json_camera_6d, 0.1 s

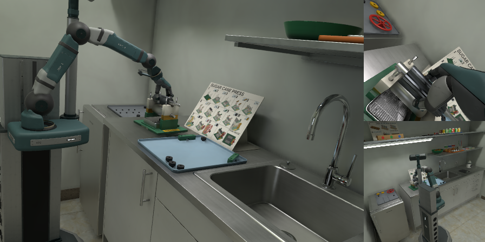R -101 -106 1614, -6 98 17, 76 -7 65, 40, tips 15 18 124, 22 72 125, 5 74 125. Base. Camera 1371, 12 -96 -25
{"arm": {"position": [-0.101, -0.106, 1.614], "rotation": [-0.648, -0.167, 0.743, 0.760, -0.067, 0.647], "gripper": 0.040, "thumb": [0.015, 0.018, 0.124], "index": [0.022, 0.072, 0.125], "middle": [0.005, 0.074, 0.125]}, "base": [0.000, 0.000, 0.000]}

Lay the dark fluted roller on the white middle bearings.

{"arm": {"position": [-0.102, -0.104, 1.614], "rotation": [-0.647, -0.164, 0.745, 0.761, -0.067, 0.646], "gripper": 0.024, "thumb": [0.017, 0.047, 0.117], "index": [0.021, 0.055, 0.121], "middle": [0.005, 0.064, 0.122]}, "base": [0.000, 0.000, 0.000]}
